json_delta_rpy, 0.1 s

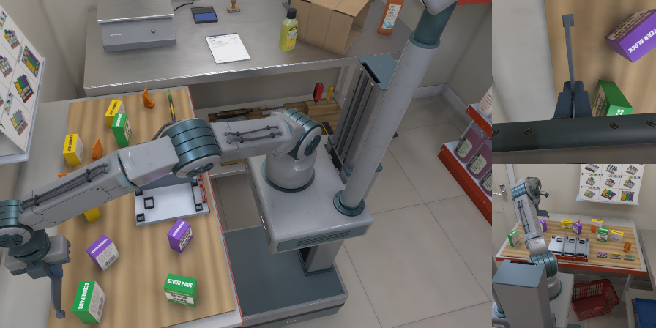R 696 218 107, 0 0 -100, -100 -7 0, 3. Base. Camera 379 640 918, -18 -62 -77, -97 23 4

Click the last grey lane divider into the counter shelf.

{"arm": {"position": {"x": -11.4, "y": -7.1, "z": 20.6}, "rotation": {"roll": 0.0, "pitch": -0.1, "yaw": 3.9}, "grip": 0.00}}
